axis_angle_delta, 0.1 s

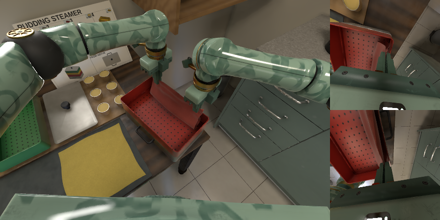R 430 -97 926, 0 0 -100, 73 -69 0, 2. L 563 47 919, 0 0 -100, 73 -68 -1, 3. Base. Head 2 57. Camera 140 2 1351, 55 2 -84, 4 -100 0

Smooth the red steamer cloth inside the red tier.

right position: -0.1 0.1 0.0; gripper: 0.1
left position: -0.1 0.1 0.0; rotation: 0.55 -0.81 0.20 0.1; gripper: 0.0
base: 0.0 0.0 0.0
